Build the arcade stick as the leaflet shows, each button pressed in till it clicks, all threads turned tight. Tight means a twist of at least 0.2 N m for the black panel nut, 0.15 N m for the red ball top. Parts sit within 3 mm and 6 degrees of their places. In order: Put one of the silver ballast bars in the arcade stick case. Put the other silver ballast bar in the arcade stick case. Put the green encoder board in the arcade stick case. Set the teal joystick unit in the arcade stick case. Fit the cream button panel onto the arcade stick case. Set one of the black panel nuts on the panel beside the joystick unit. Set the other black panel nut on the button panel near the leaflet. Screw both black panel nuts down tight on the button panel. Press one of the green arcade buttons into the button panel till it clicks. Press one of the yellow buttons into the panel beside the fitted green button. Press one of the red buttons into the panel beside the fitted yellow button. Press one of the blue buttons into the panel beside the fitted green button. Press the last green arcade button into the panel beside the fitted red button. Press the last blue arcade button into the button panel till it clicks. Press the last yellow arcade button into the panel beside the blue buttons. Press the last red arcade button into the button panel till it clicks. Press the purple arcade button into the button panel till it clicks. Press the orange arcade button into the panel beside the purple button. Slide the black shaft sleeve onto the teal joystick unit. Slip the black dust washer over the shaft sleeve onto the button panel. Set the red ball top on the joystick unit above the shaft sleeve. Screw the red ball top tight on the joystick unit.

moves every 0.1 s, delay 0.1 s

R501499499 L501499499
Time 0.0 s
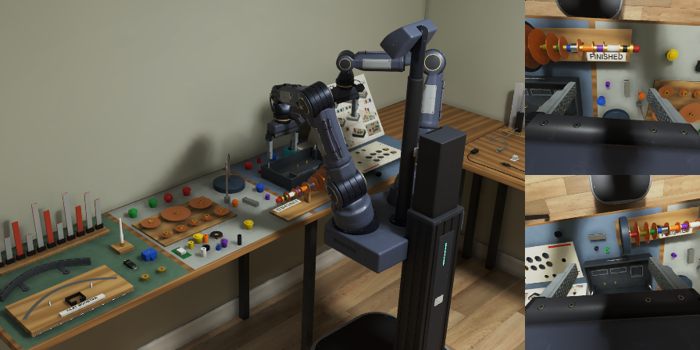C526 R580770922500600500423500436110e656708906 L521789884500600500423500436110e544709813

R501497499 L501497499
R501490499e500491500 L501490500e500491500
R501481499e500482500 L501481500e500482501
R501476499e500478500 L501476499e500478500
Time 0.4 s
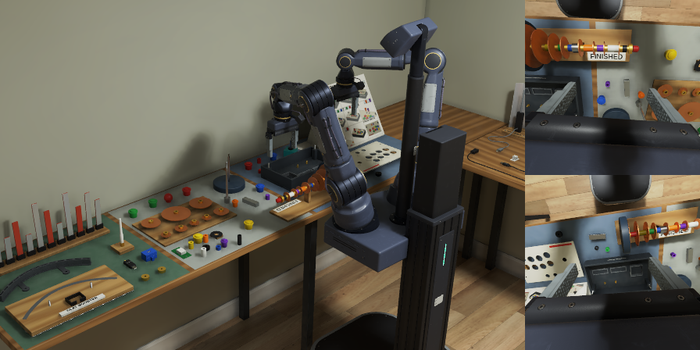C526 R580767922500600500423500436110e657706906 L521786885500600500423500436110e544708813

R501476499e499479500 L501475499e500479499
R500477499e499479500 L500477499e500479500
R500482500e499479501 L500482499e499479501
R501491500e500485501 L501491500e499485502
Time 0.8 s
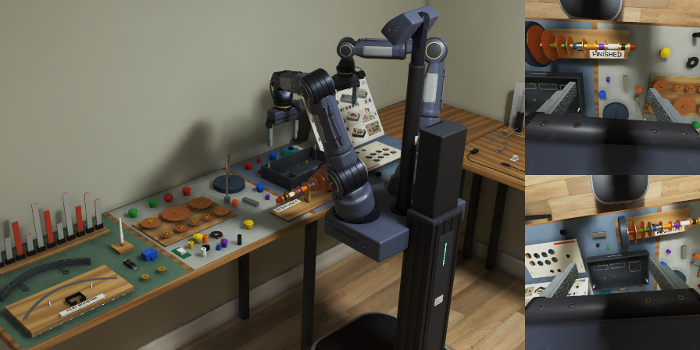C526 R580757922500600500423500436110e656697906 L521776884500600500423500436110e544698812

hold
hold
hold
hold
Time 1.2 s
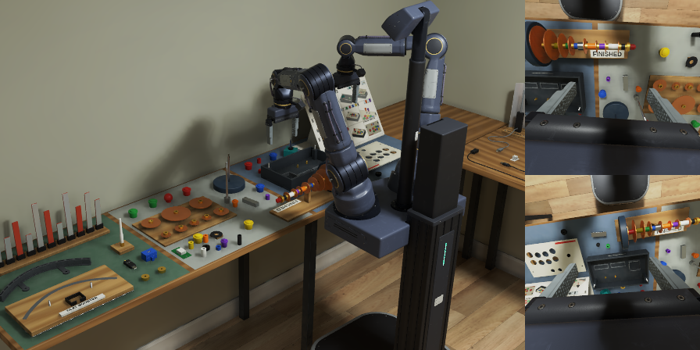C526 R580756922500600500423500436110e656693906 L521775885500600500423500436110e544694813

hold
B506500503
B520500509
B534500514
B538499516
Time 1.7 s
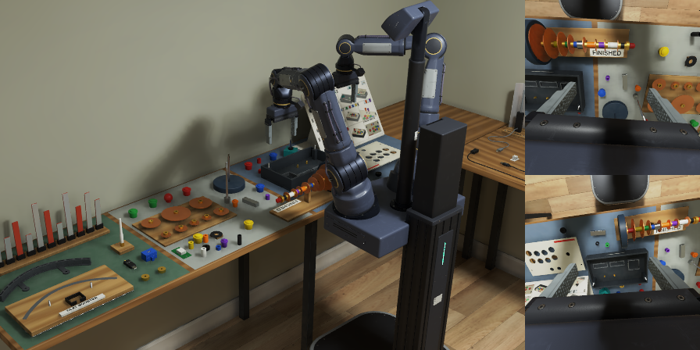C526 R578755923500600500424500435110e654693909 L519774885500600500424500436110e542694815

B531499513
B515500507
hold
L504497495
